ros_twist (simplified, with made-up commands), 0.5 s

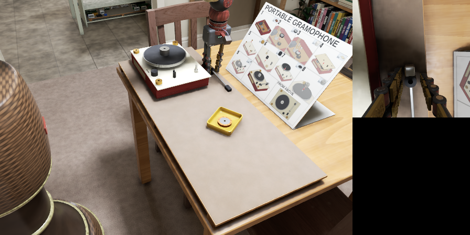R 844 85 54, 0 5 -100, 100 -3 0, 34. Base. Camera 294 -766 658, 32 69 -65, 91 -42 0

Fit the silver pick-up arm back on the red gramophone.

twist: {linear: {x: 0.000, y: 0.000, z: 0.000}, angular: {x: 0.00, y: 0.00, z: 0.00}}
gripper: {position: 0.000}
cmd_vel: {linear: {x: 0.000, y: 0.000}, angular: {z: 0.000}}
